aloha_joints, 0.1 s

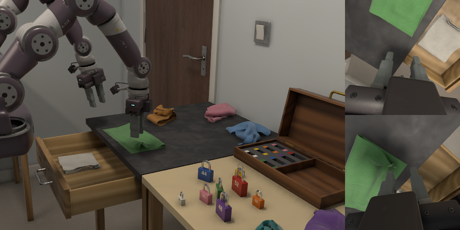R joints -6 41 -5 109 3 37 46, 466 -141 899, -2 3 -100, -69 -73 -1, 30. L joints -7 21 5 126 -6 16 -58, 424 150 930, 21 0 -98, -92 -34 -20, 35. Torso joints 672. Base. Camera -10 -1277 1363, 45 84 -31, 88 -47 2
[-0.122, 0.367, 0.085, 2.191, -0.100, 0.285, -1.008, 0.37, -0.100, 0.717, -0.093, 1.896, 0.055, 0.638, 0.811, 0.32, 0.672, 0.000, 0.000, 0.000]

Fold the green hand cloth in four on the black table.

[-0.123, 0.368, 0.085, 2.191, -0.100, 0.285, -1.008, 0.37, -0.111, 0.724, -0.085, 1.893, 0.044, 0.623, 0.681, 0.32, 0.672, 0.000, 0.000, 0.000]
